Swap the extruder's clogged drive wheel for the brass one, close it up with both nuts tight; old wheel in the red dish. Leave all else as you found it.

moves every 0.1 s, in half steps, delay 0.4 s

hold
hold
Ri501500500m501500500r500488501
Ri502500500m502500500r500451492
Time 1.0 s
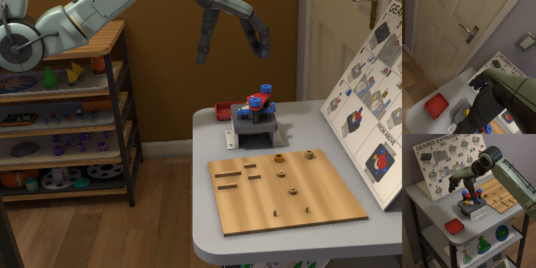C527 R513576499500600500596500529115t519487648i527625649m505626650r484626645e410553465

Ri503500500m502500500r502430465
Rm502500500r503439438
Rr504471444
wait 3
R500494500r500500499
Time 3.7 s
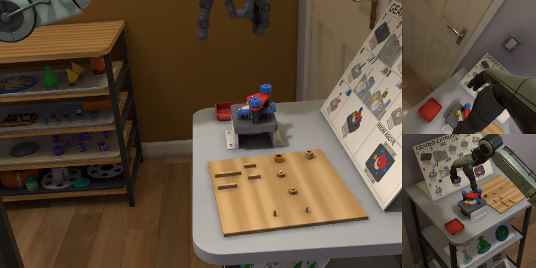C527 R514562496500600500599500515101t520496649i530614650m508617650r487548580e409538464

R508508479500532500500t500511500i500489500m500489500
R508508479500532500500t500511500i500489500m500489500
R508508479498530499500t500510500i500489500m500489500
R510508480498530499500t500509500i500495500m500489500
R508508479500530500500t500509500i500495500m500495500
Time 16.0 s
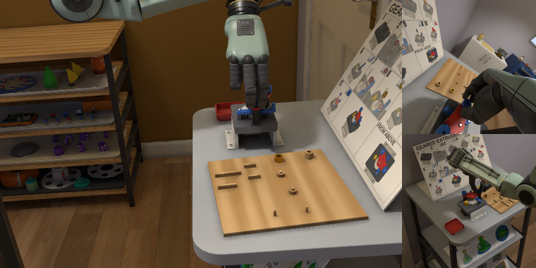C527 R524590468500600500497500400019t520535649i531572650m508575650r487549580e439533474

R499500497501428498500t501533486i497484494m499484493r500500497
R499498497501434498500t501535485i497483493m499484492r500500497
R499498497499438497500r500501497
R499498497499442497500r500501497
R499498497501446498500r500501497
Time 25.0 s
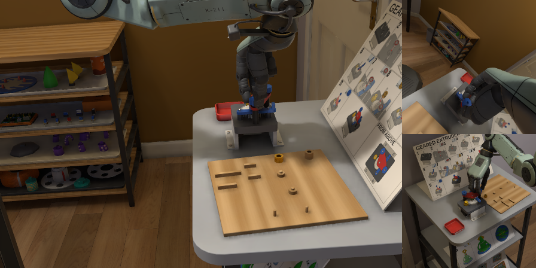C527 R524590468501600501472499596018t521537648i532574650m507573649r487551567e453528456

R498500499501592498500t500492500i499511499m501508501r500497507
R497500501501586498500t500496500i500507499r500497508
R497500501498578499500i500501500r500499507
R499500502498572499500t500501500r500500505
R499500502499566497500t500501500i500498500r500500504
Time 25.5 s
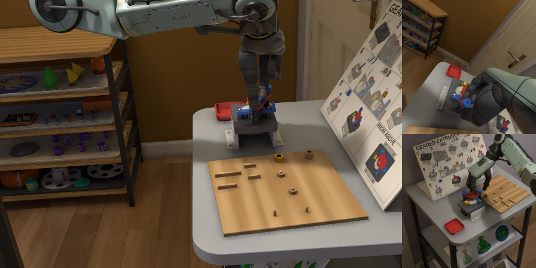C527 R524590467499600500532500595030t519531648i530580650m507580649r487550570e439534457

R499500502499562497500r500500502
R499502502500560500500
R499502502500556500500
R499500502498550499500
R499500502498550499500
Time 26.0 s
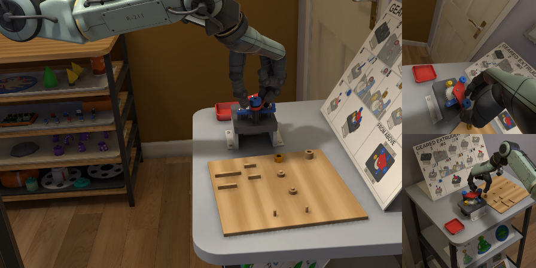C527 R524590468499600500586500551035t519529648i530583650m508583650r487548579e418538463

R500502500498550499500
R500500500498550499500
R501498503498550499500
R501500503500550500500
R500500500500552500500
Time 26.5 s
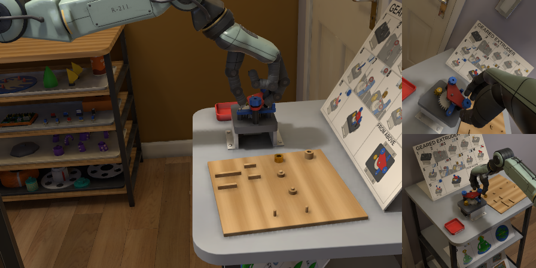C527 R524590468499600500600501501034t519529648i530583650m508583650r487548580e408538465

R500500500500556500500
R502502501500558500500
R502502501499560502500
R501500503499566502500
R501500503499572502500
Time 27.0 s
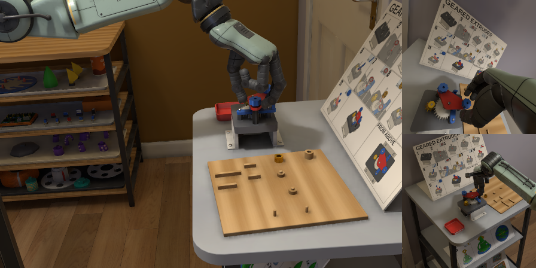C527 R524590468500600500588500453034t519529648i530583650m508583650r487548580e409538464

R500500500499576502500t500501500m500498500
R500500500501580503500t500504500i500496500m500495500
R502500501501584503500
R502500501501562503500t500504500m500495500
Rt500503500i500496500m500495500
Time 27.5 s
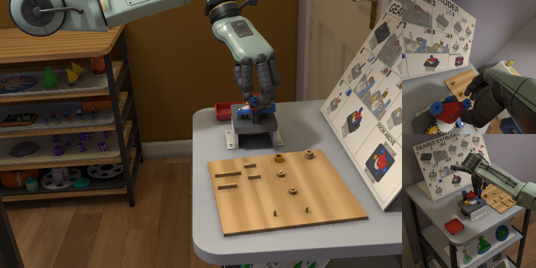C527 R524590468501600500549500413034t519529648i530583650m508583650r487548580e422537468

R498500499501504503500t500503500i500496500m500495500
Rt500503500m500495500
Rt500504500i500496500m500500499
R499502502499472502500t500499500i500496500
R499502502499434502500i500496500
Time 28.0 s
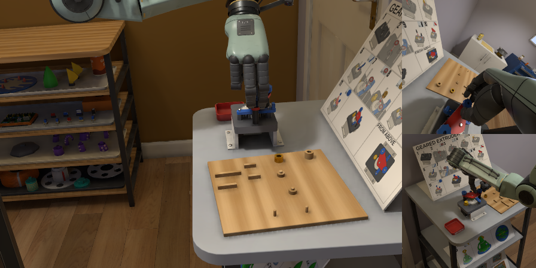C527 R524590468501600500492500400023t520534648i530578650m508576650r487548580e439533474

R498500499500418500500t500504499i500499500m500498500
R498498499501418498500t501519495i499493497m500492497r500501498
R498500499501420498500t503532489i498486495m500486494r500500496
R500500500501426498500t503537485i497482493m499484492
R500498500501436498500t503535485r500500497
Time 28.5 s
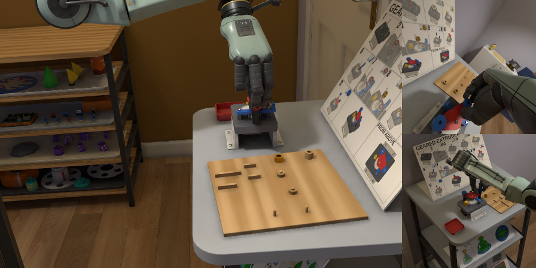C527 R524590468499600500524500403021t520534649i531573650m508575649r487548580e433535472

R501498498501440498500t503535485m499483492r500500497
R501498498501440498500r500500497
R501498498501444498500m500484493r500500497
R501498498501448498500r500501497
R501500498501448498500
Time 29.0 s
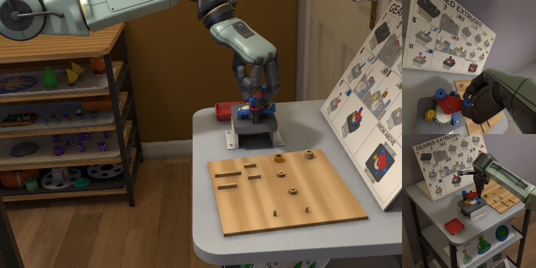C527 R524590468499600500581501441014t521539648i531572649m507573649r487549575e414538466

R501500498501448498500t502534485r500501497
R501498498501450498500
R503498499501450498500
R503500499502448501500r500501498
R503500499502448501500
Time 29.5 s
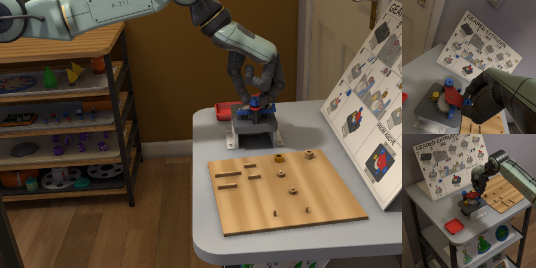C527 R523590468499600499600500490015t521539648i531573649m508573649r487549571e407538464

R503500499500446500500
R503500499500442500500
R503500499502438501500
R503500499502436501500
R503500499501428503500
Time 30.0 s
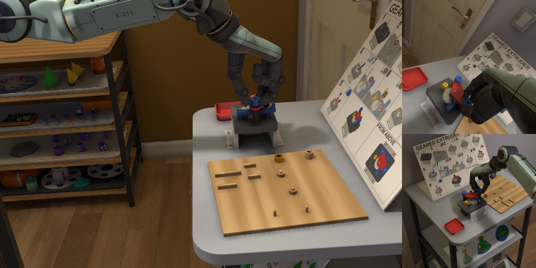C527 R523590468500600500592500539015t521539648i531573649m508573649r487551568e412538464

R503500499501420503500
R503500499501414503500
R503500499499410502500
R502500501499412502500t500523492i498488496m499489495r500501500
R502500501501428503500t500505499i500497499m500497499r500501500
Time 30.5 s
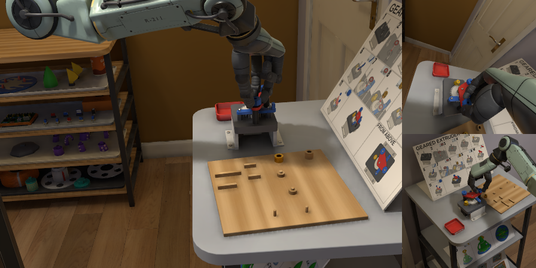C527 R524590468500600500551500586015t521539648i531573650m508573649r487551567e427537460

R502498501501450503500t500499500i500501500m500501500r500499500
R502498501501474503500r500499500
R500500500499504502500i499501500m500501500
R500500500500546500500t499500500m500501500
R498500499500580500500t499497500i500503500m500504500
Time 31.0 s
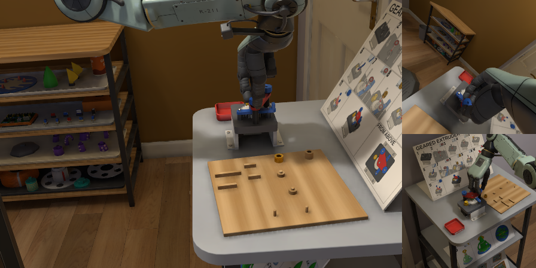C527 R524590468501600500478500598016t521538648i531573650m508573649r487551567e450529456

R498500499500592500500t499492500i500508500m500508500r500499504
R497500501501592498500t499492500i500509500r500499506
R499500502501586498500t499496500i500505500r500499506
R499500502498580499500r500499507
R499500502498576499500i500499500r500499506
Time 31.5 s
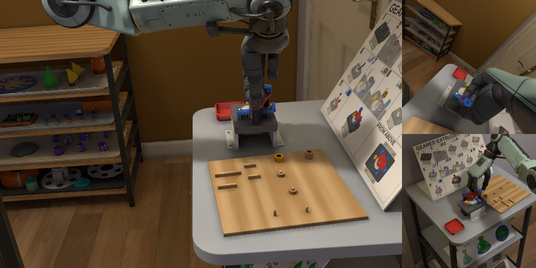C527 R524590467499600500513500599023t521535648i531577650m508577649r487550567e444532456

R499500502499568497500r500499505
R498500499499562497500
R498500499501560498500r500500501
R499500502501556498500
R501500503498552499500
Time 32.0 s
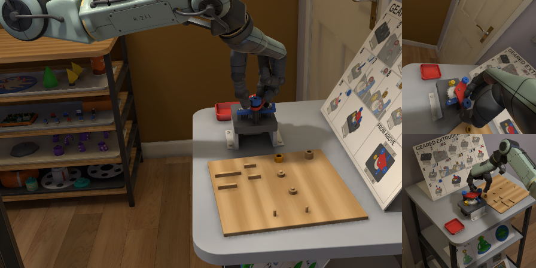C527 R524590468499600500579501561034t520529648i531583650m508583649r487548578e421537462

R501500503498550499500
R499502502498550499500
R500500500498550499500
R500500500500550500500
R499500502500550500500
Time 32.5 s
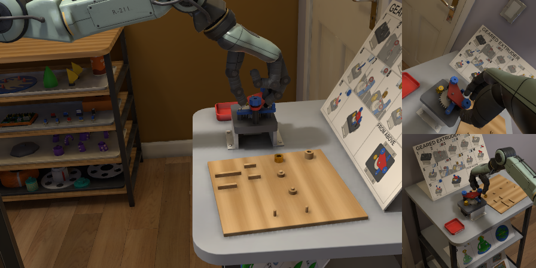C527 R524590468500600501599500516034t520529648i531583650m508583649r487548579e409538465

R502500501500552500500
R502500501500556500500
R499500502499558502500
R499500502499560502500
R502500501499566502500
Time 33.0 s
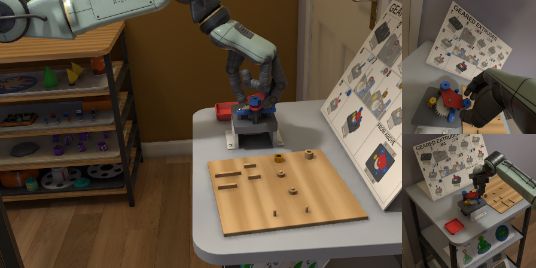C527 R523590468500600500593500463034t520529648i531583650m508583649r487548579e408538464

R502502501499572502500
R502502501499576502500t500501500i500498500m500499500
R502500501501582503500t500504500i500495500m500496500
R502500501501584503500i500495500
R500500500501560503500t500504500i500495500m500496500
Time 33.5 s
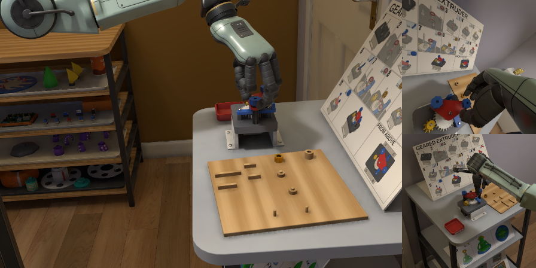C527 R524590468501600500561500421034t520529648i531583650m508583649r487548579e418538467

R500500500500524504500t500504500i500495500m500496500
Ri500495500m500496500
R497498501500500500500t499503500i500495500m500496500
R498500499500500500500t499499500i500495500m500496500
Ri500499500m500496500
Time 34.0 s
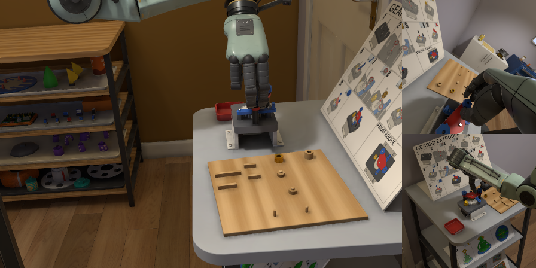C527 R524590468501600500493500400025t520534648i531577650m508579649r487548579e438534473

Rm500499500
R499500502500488500500t501513497i499494498m500497498r500500499
R499500502500454500500t502526493i498487496m500491496r500500497
R499500502500424500500t502527491i497485495m499489495r500500496
R498500499500416500500t503528490i497484494m499487494
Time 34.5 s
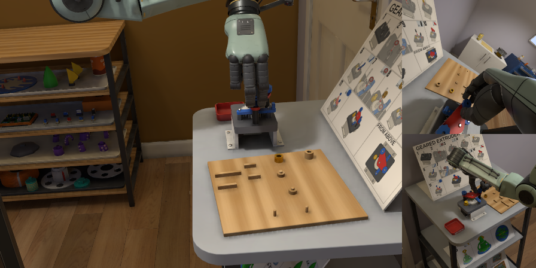C527 R524590468500600500492500400020t520534649i531573650m508573650r487548579e440533474

R498500499501420498500t503531488i496482493m499485493r500500497
R498500499501424498500t503534486i496480492m500484493r500500497
R499500497501432498500m500485493r500500497
R499500497501438498500r500501497
R498500499501440498500r500501497
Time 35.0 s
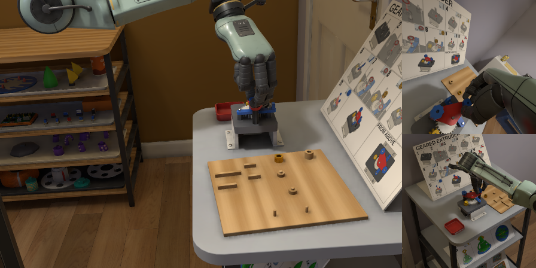C527 R524590468499600500547500412015t521538648i531572650m507572649r487548575e426537470

R499500497501442498500
R501500498501446498500r500501497
R501500498500448500500
R501500498500450500500
R501500498501450498500t501534486r500502499
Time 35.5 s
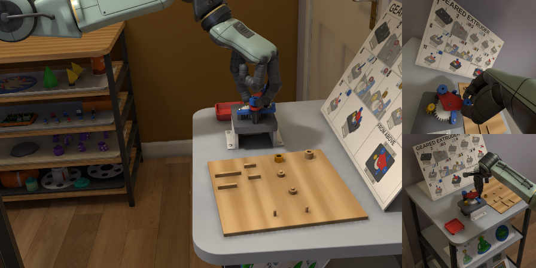C527 R524590468500600500590500456014t521538648i531572650m507572649r487549571e410538465

R501500498501448498500
R501500498500450500500
R501500498502450501500
R501500498502448501500
R501500498500444500500
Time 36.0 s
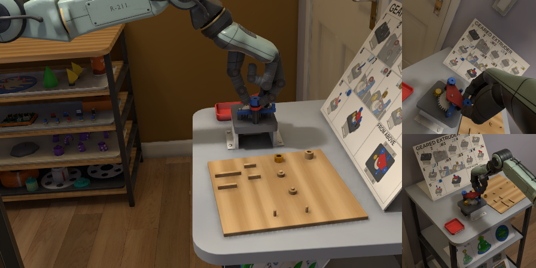C527 R524590468500600500600500505014t521538648i531572650m507572649r487551568e407538465

R501500498500440500500
R501500498501438503500
R501500498501432503500
R503500499501422503500
R503500499501418503500
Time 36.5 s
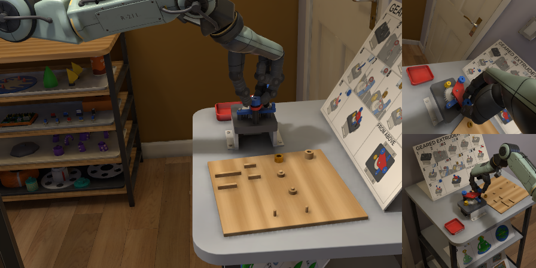C527 R523590468501600500584499554014t520538648i531572650m507572649r487552568e415538464

R503500499499412502500
R503500499500408500500t501531488i497482493m500487494
R503500499501420503500t500514496i499492498m500494498
R503500499501440503500t500499500i499500500m499500500
R503500499499462502500i499501500m500501500
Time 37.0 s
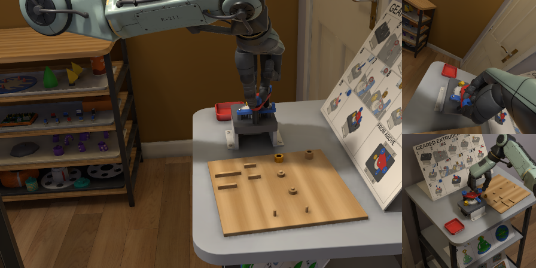C527 R524590468501600500528500596014t520538648i531572650m507572649r487552568e434535458

R501500498499486502500
R500500500499526502500t499500500i500500499m501501500
R500500500499566502500t499499500i500501500m500502500
R498500499500586500500t499495500i500506500m500506500r500499502
R498500499501592498500t499491500i499510499m500510500r500498506
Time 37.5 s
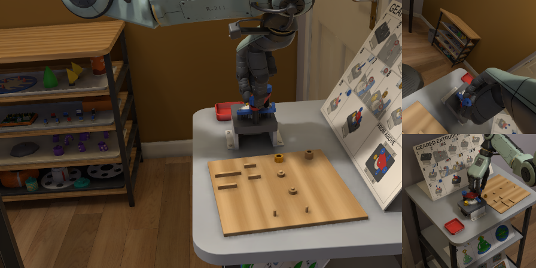C527 R524590468501600500471500596018t521536649i531574651m507573649r487552568e453528456

R498500499501590498500t500494500m501507500r500497508
R499500502501584498500t500498500i500504500r500498508
R499500502500580500500i500499500r500499506
R499500502500574500500
R499500502499566497500r500500502
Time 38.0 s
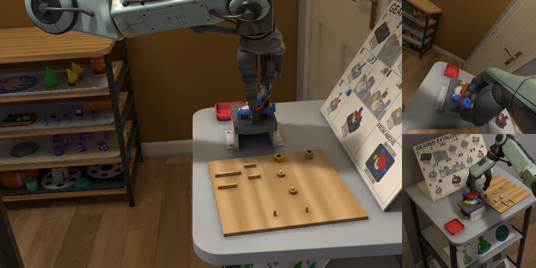C527 R524590467499600500538500593033t519530649i531582650m507582649r487550571e437534458

R499500502499560497500
R499500502499558497500
R500500500498554499500
R500500500500552500500
R502500501500550500500
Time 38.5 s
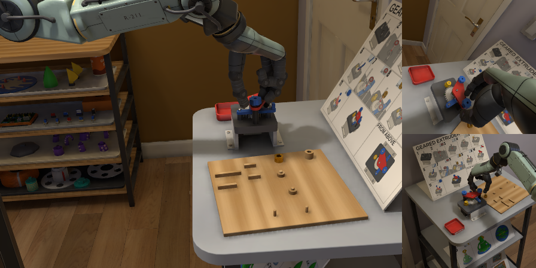C527 R524590468499600500589500546034t520530649i531582650m508583649r487548579e416538463

R499500502498550499500
R499498502498550499500
R499500502498550499500
R502502501500552500500
R502500501500554500500
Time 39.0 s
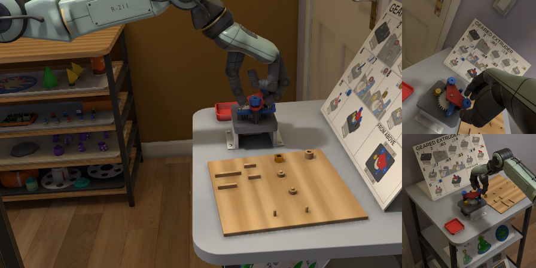C527 R524590468499600501600501496034t520530649i531582650m508583649r487548579e408538465

R502500501500556500500
R499502502499558502500
R500500500499562502500
R502500501499568502500
R502500501499574502500
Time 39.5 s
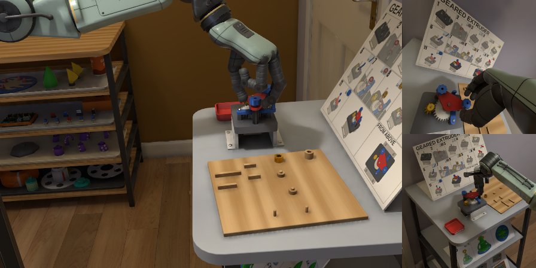C527 R524590468500600500585500448034t520530649i531582650m508583649r487548579e410538465

R501500503501580503500t500503500i500498500m500498500
R501502503501584503500t500505500i500496500m500496500
R500500500501576503500
R500498500501542503500t500504500i500496500m500496500
Rt500504500i500496500m500496500
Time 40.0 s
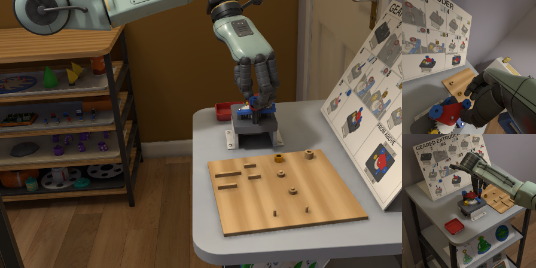C527 R524590468501600500535500406034t520530649i531582650m508583649r487548579e424537469

R498500499t500504500i500496500m500496500
R498500499499500502500t500501500i500496500m500496500
Rt500499500i500496501m500496501
Ri500498500m500496500
Rt500510498i499497499m500497499
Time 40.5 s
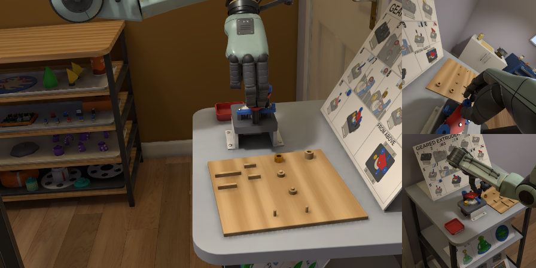C527 R524590468501600500493500400022t520536649i531576650m508577649r487548579e439533474

Rt502525492i498491496m499492495r500500497
R499502502502472501500t503534487i498486494m499488493r500500496
R500502500500436500500t502528490i498488496m499489495
R499500497501418498500t502530488i498486495m500487494r500500497
R499500497501418498500t503533486i498485494m500485493r500500497
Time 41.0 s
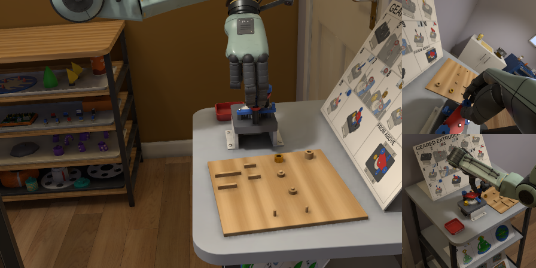C527 R524590468500600500493500400018t520536649i530573650m508573650r487548579e440533474

R499500497501420498500t503535485i498483493r500500497
R499500497499426497500i497484494r500501497
R501500498499434497500m499484493r500501497
R501500498501440498500
R501500498501440498500r500501497
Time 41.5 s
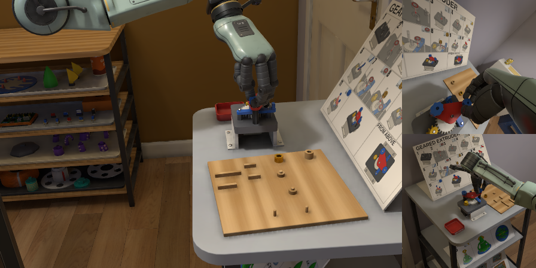C527 R524590468499600500553501415015t521539648i531572649m508573649r487549574e424537469

R501500498501444498500
R501500498501448498500
R501500498501448498500r500502499
R501500498500448500500
R501500498500448500500
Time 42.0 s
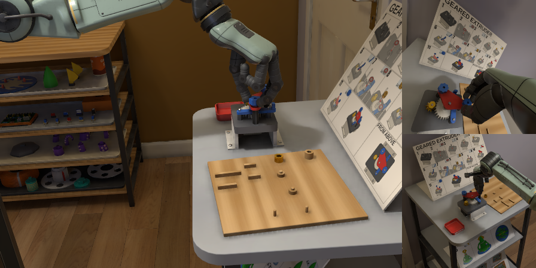C527 R523590468499600500592500461015t521539648i531573649m508573649r487550569e410538465

R501500498501448498500
R501500498501450498500
R503500499500450500500
R503500499500446500500
R503500499502440501500
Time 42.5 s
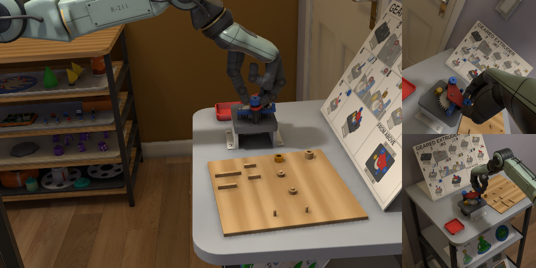C527 R523590468500600500599500510015t521539648i531573649m508573649r487552568e408538465

R503500499501436503500
R503500499499432502500
R503500499500426500500
R503500499502420501500
R503500499501414503500t501534486
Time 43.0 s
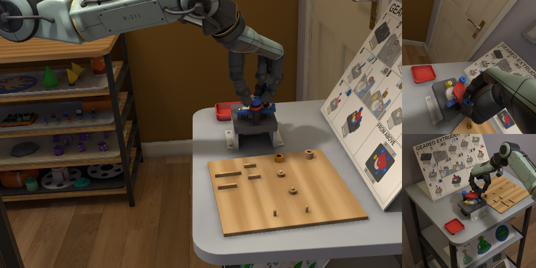C527 R523590468500600500581500559015t521539648i531573649m508573649r487552568e416538463

R503500499501408503500
R503500499501414503500t500521493i498490497m499490496
R502500501499432502500t500504499i500498499m500498499
R502500501499452502500t500499500i500501500m500501500
R502500501499476502500
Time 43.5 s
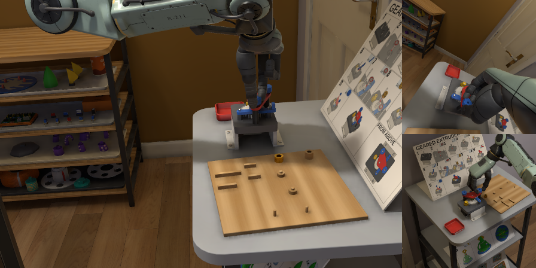C527 R524590467501600500526500596015t521539648i531573649m508573649r487552568e437534458

R502500501500508500500t500500499i500501500m500501500
R500500500500550500500t499500500m500501500
R498500499500580500500t499497500i500504500m500504500
R498500499500590500500t499492500i499508500m500508500r500498505
R498500499500592500500t499491500i499508500r500499506
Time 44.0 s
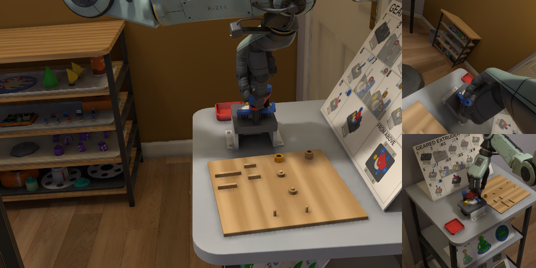C527 R524590468500600500472500596019t522537649i531575650m508575649r487552568e453528456

R499500502501586498500t499495500i500504500m500504501r500499506
R499500502499580497500t499500500r500499506
R499500502499576497500r500498505
R499500502499568497500r500498505
R499500502499562497500
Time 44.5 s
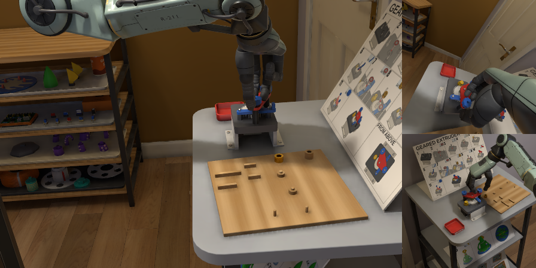C527 R524590467499600500547501588035t520529648i530583650m508583649r487551573e434535458

R500500500501560498500
R500500500500556500500
R499500502498552499500
R501500503498550499500
R499500502498550499500
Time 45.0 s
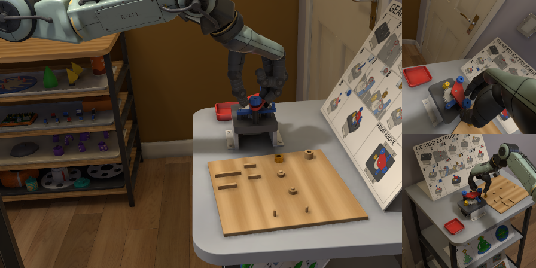C527 R524590468500600500592500539034t519530648i531583650m508583650r487548580e415538464

R500500500498552499500
R500500500500552500500
R502500501500550500500
R502500501498552499500
R501500503500556500500
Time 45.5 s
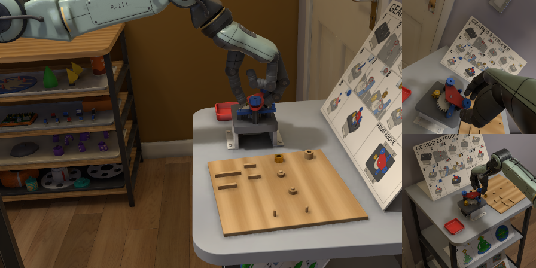C527 R524590468500600500599500489034t519530648i531583650m508583650r487548580e408538465

R499500502500558500500
R500500500499560502500
R502502501499566502500
R502500501499574502500
R501500503501578503500t500501500i500498500m500497500
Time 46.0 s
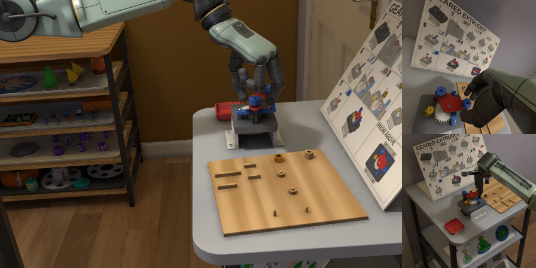C527 R524590468501600500581500441034t519530648i531583650m508583650r487548580e411538465

R501500503501582503500t500504500i500496500m500495500
R502500501501582503500i500496500m500495500
R500500500501554503500t500504500i500496500m500495500
Rt500503500i500496500m500495500
R498500499t500503500i500496500m500495500
